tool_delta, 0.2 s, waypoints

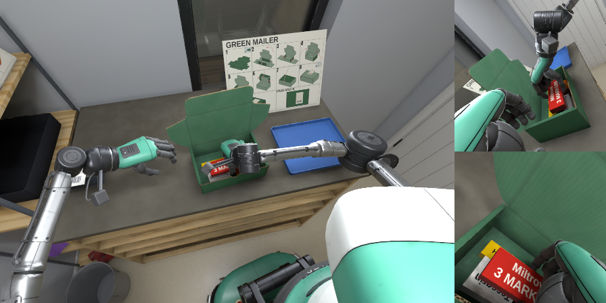R 9 622 358, 1 100 1, -32 -1 95, 29, tips 15 16 124, 15 75 125, 6 45 63, -10 42 56, -22 42 51. L -180 526 295, 29 94 19, -79 34 -50, 43, tips 15 -18 124, 21 -76 125, 4 -76 125, -12 -76 121, -27 -78 110. Base. Camera 679, 1 84 55, 100 -1 0

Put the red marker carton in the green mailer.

R499501504500500500485t500511498i501488498m500500500r500500500l501500500 L500500500500500500501t500499500m500500500r500499500l500501500 B500500500
